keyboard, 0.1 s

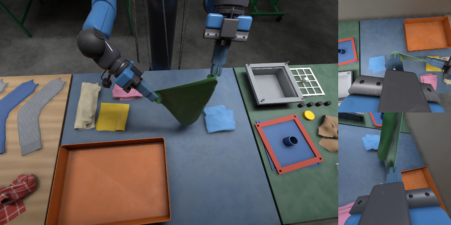R -28 449 246, 72 59 -37, -5 -48 -87, 2. L 143 319 257, -3 78 -63, -99 8 15, 2. Base. Camera 704, 5 92 39, 100 -6 0

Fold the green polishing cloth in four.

R> a2 r2 w2 e1 j1 x2 L> d1 f1 w1 k1 e3 l1 x2
